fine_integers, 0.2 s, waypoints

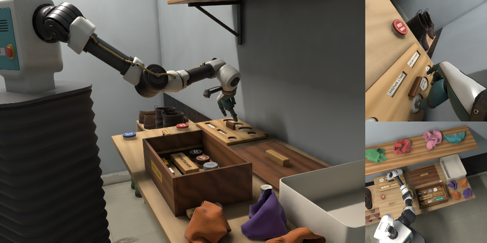R 572 -474 69, 28 -20 -94, 58 82 0, 56, tips 15 -1 124, 15 96 125, 6 43 74, -10 40 66, -22 39 59. Base. Camera -743 -1170 476, 78 56 -27, 57 -82 -6
57153,-47393,6943,8503,26719,-1478,5586,1459,-133,12428,1514,9557,12541,628,4349,7423,-960,3985,6573,-2165,3929,5933,0,0,0

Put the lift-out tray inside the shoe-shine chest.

57232,-47408,5799,8512,26725,-1471,5572,1462,-155,12424,1511,9576,12538,628,4387,7402,-965,3997,6620,-2157,3941,5931,2,3,6
